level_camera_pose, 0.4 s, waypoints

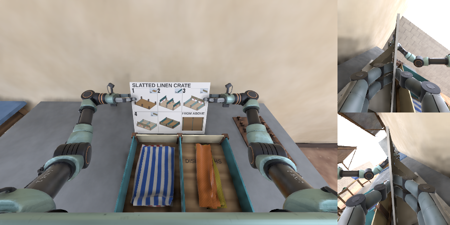R 200 407 465, -100 0 0, 0 50 87, 0, tips 0 -9 145, 12 4 146, -12 5 146. L -188 407 465, 100 0 0, 0 -50 -87, 0, tips 0 7 144, 12 -6 146, -12 -6 146. Base. Head 0 48. Camera 606, 0 74 67, 100 0 0
R550602366400500500500550587000t500500500i500500500m500500500 L453602366600500500500450413000t500500500i500500500m500500500 B500500500 E500500

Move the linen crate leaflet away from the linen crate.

R550572366400500500500550587000t500527483i500477487m500479488 L453572366600500500500450413000t500474484i500522488m500521488
